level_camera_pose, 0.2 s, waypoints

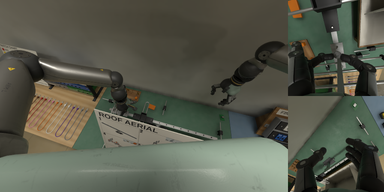R 449 562 333, -1 100 0, 55 0 -83, 52, tips 0 -35 144, 23 34 146, 0 34 146, -23 34 146. L -127 681 298, 0 100 2, -52 1 -85, 14, tips 0 20 129, 23 -92 138, 0 -12 131, -23 -87 141. Base. Camera 846, 0 85 52, 100 0 0
R612640333499600500555500417052t500500500i500500500m500500500r500500500 L468670324500600502448501415014t500500500i500500500m500500500r500500500 B500500500

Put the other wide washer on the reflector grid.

R612640333499600500555500417053i500499500 L468677324501600502448502415000t500496498m500505498r500496497 B500500501
